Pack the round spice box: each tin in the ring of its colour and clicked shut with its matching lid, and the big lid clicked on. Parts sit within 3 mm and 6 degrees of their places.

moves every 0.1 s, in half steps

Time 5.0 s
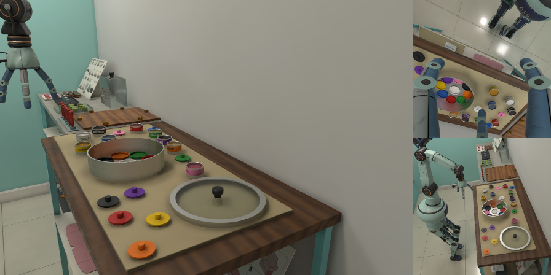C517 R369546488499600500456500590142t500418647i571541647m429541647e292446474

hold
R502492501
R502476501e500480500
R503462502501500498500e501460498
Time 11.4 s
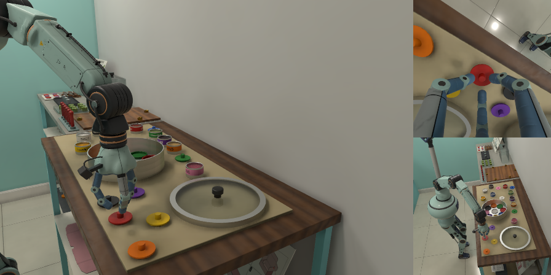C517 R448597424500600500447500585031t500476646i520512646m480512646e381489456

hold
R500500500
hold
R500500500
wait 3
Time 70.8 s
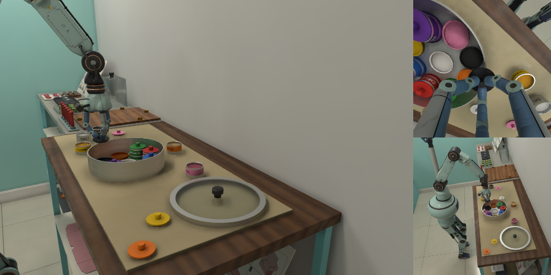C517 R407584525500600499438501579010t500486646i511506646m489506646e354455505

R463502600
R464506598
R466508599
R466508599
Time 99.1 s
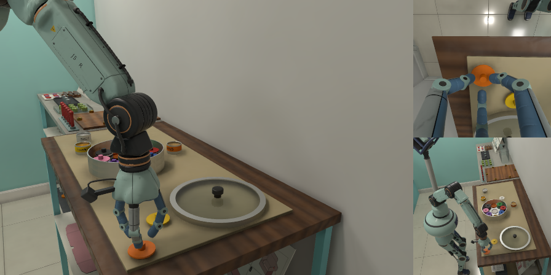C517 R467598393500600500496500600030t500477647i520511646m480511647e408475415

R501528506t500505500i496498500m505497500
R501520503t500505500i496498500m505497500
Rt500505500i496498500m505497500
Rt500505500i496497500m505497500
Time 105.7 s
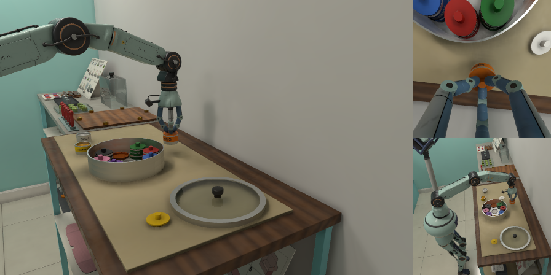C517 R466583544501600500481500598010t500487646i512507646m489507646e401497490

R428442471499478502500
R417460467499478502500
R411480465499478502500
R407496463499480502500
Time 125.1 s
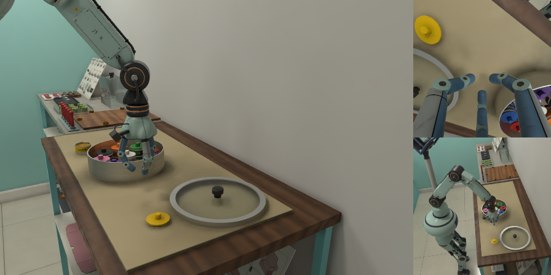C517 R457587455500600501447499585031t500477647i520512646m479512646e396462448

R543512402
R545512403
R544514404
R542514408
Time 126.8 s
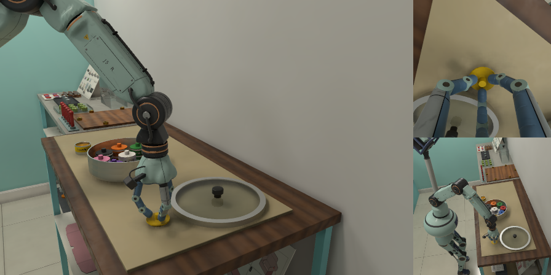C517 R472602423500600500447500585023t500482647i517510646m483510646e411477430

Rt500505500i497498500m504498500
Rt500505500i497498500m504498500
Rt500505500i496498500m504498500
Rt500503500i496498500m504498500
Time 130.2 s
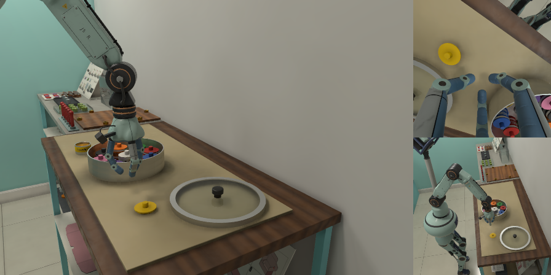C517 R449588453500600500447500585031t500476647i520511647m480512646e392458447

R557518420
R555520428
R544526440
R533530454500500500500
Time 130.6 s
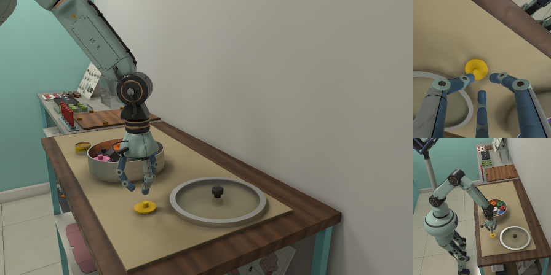C517 R460593438500600500447500585032t500476647i521512647m479512646e401465439

R519526474
R509520487
R503512495
R500504500
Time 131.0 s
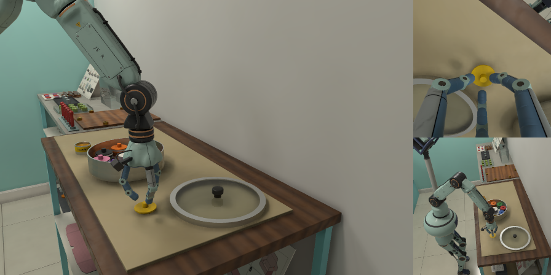C517 R462597436500600500447499585032t500476647i521512647m479512646e405469437

hold
hold
hold
R499514504t500505500i496498500m504498500
R498528506
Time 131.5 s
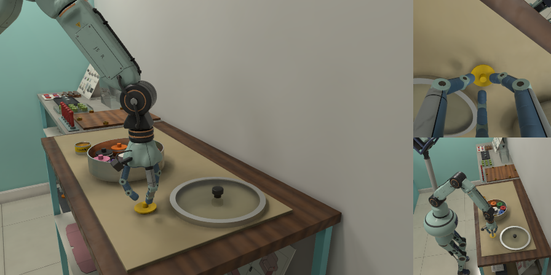C517 R462598436500600500447500585030t500477647i520512647m480512646e405469438

R499528504t500505500i496498500m504498500
R499520502t500505500i496498500m504498500
Rt500505500i496498500m504498500
R500502500t500505500i496497500m504497500
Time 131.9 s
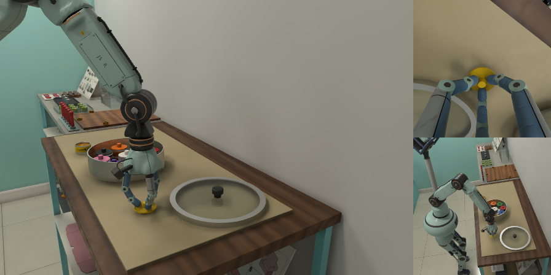C517 R462602437500600500447500585018t500484647i515509647m485509647e407472438

Rt500505500i496497500m504497500
Rt500501500i496497500m504497500
Ri499500500m502499500
Rt500506497i494496496m506497496
Rt500511495i488493493m512494493
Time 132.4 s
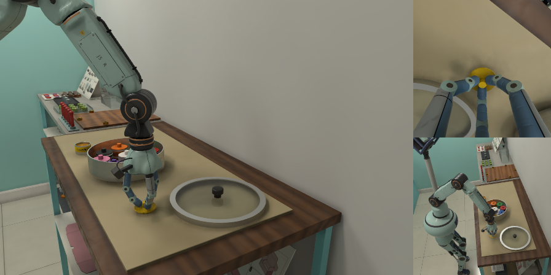C517 R462602437500600500447500585013t500486647i513507647m488507647e407472438

Rt500515493i483490490m516491490
Rt500513493
hold
hold
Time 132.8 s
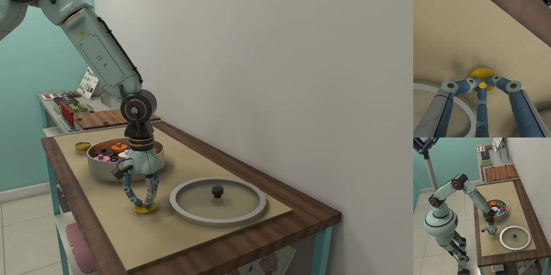C517 R462603437500600500447500585010t500488646i512507646m488507646e407472438

R499482502
R493460507
R483444522
R470440538
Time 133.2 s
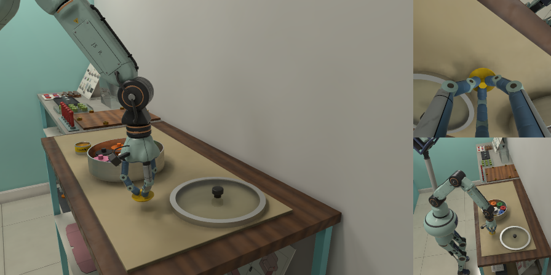C517 R459594440500600500447500585010t500488646i512507646m488507646e403467439

R457448558
R444464573
R439476582
R437482585
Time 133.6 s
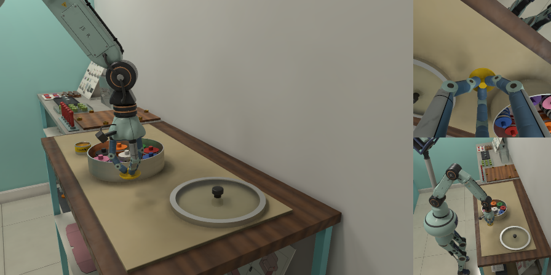C517 R447586456501600500447501585010t500488646i512507646m488507646e392458446

R438486583
R438488583
R437494585
R436498587
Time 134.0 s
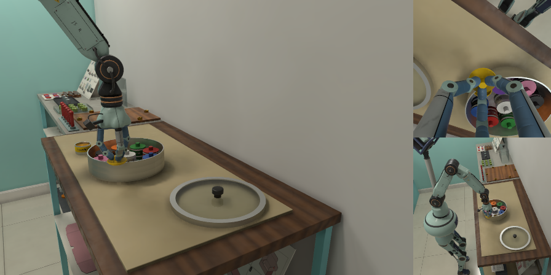C517 R434584474501600499447501585010t500488646i512507646m488507646e384453454

R436500587
R437500585
R436500587
R437500585
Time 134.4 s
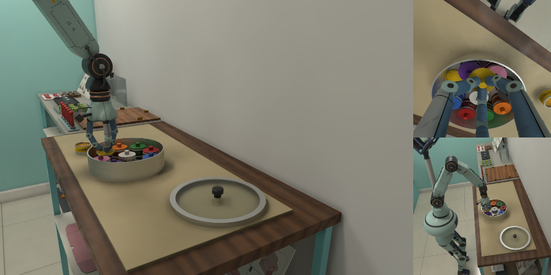C517 R420584492501600499447501585010t500488646i512507646m488507646e377452462

R437500585
R436500587
R437500585
R437500585
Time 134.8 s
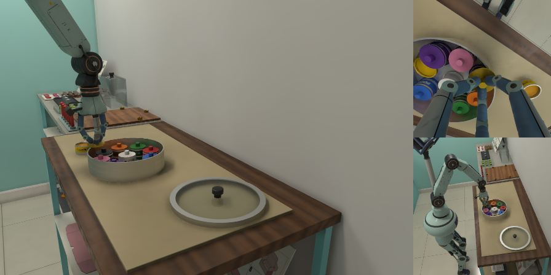C517 R406584511501600499447501585010t500488646i512507646m488507646e371452470

R437500585503500502500
R436504587
R437512585
R439518582
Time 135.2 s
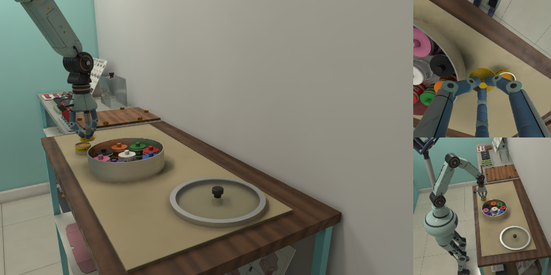C517 R393586529500600500447501585010t500488646i512507646m488507646e366455480

R447520570
R457518558
R470512542
R481508526
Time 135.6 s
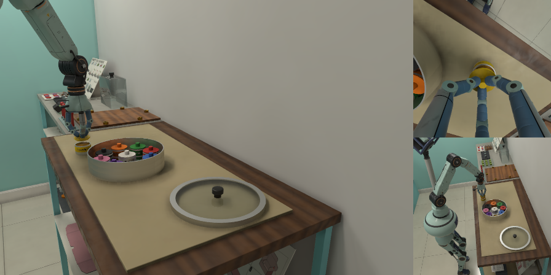C517 R384589541500600500447500585010t500488646i512507646m488507646e363460488

R490504512
hold
hold
hold
hold
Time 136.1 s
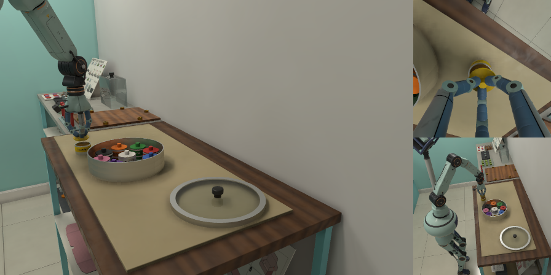C517 R383589542500600500447500585010t500488646i512507646m488507646e362460489

R504510498
R506522494
R505524496
R503522499
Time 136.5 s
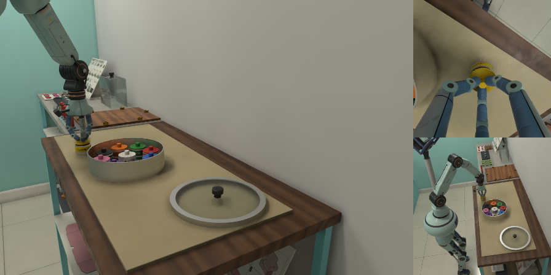C517 R384593541500600500447500585010t500488646i512507646m488507646e363462491

R500520500
R500520500
R500522500
R500528500
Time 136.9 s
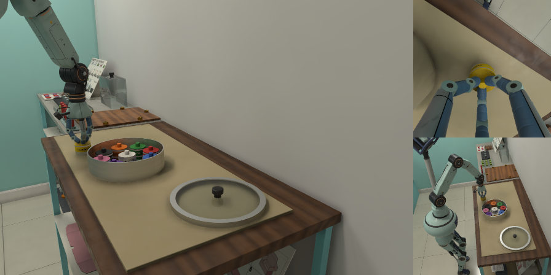C517 R384595541500600501447500585010t500488646i512507646m488506646e364463492

hold
R500526500
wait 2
R500508500500510500500
R501486498500520500500
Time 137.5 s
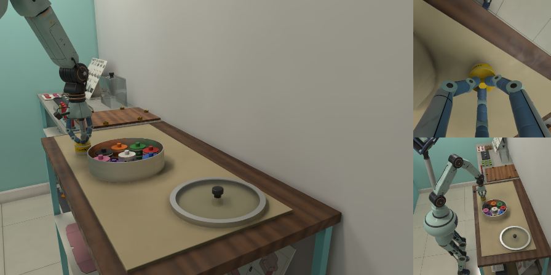C517 R384595541500600500450500586010t500488646i512507646m489506646e364463492

R507454493500526500500
R518426483500530500500
R539424466500532500500
R559436450500532500500
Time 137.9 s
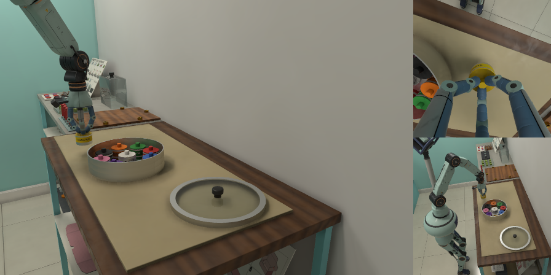C517 R388583537500600500469500595010t500488646i512507646m488506646e363456483

R573454440499534502500
R578468436499534502500
R580484433500532500500
R582494430498532499500
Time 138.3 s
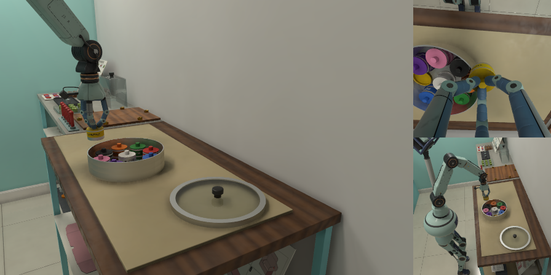C517 R405576524500600501494499600010t500488646i512507646m488506646e367452473

R581500431498532499500
R582500434498532499500
R583500432498532499500
R581500431500532500500
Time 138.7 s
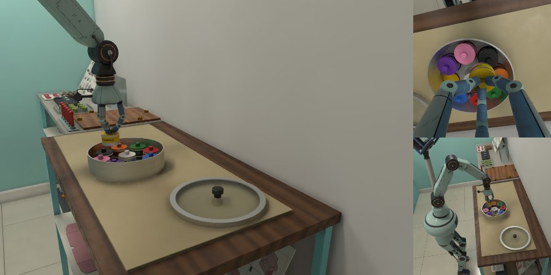C517 R422575509499600500518500598010t500488646i512507646m488506646e375453467

R582500430500532500500
R581500431498530499500
R569500443499526497500
R558500452499524497500
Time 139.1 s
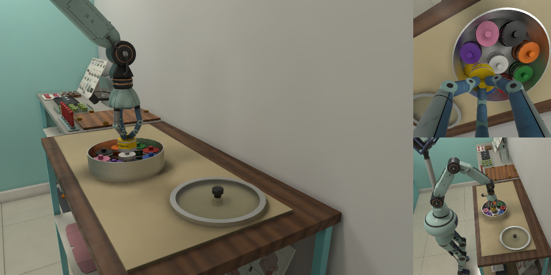C517 R439575494500600501539499592010t500488646i512507646m488506646e382455462

R540500464498516499500
R526500479498508499500
R512500489498504499500
hold
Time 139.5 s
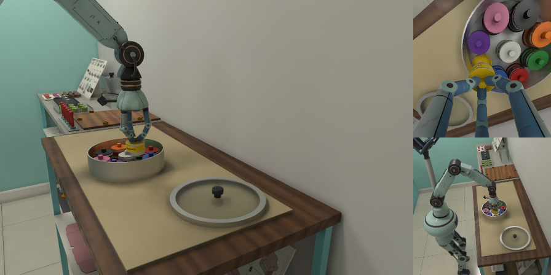C517 R446576489500600500547500588010t500488646i512507646m488506646e386457460

hold
hold
hold
R497516501
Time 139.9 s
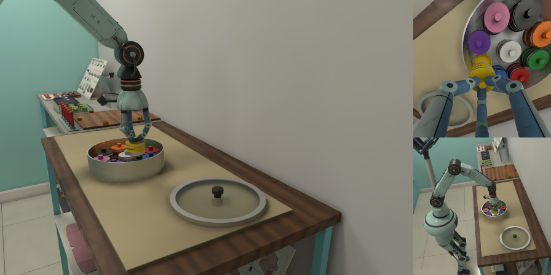C517 R446576489500600500547500588010t500488646i512507646m488506646e385456460

R497532501
R497546501
R500552500
R500552500
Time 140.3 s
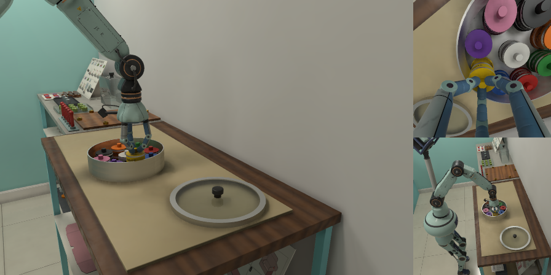C517 R445586489500600500547500588010t500488646i512507646m488506646e390460462

R500544500
R498532499
R498524499
R500518500
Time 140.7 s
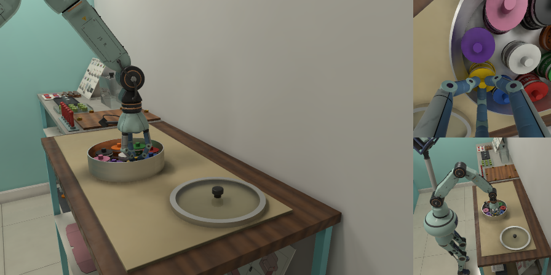C517 R445593489500600500547500588010t500488646i512507646m488506646e393464464

R500514500
R500508500
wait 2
R500504500t500507497i492495496m508496496
R500502500t500501500i499500500m501500500
R500500500t500498500i502501500m498501500
Rt500496500i504502500m497502500
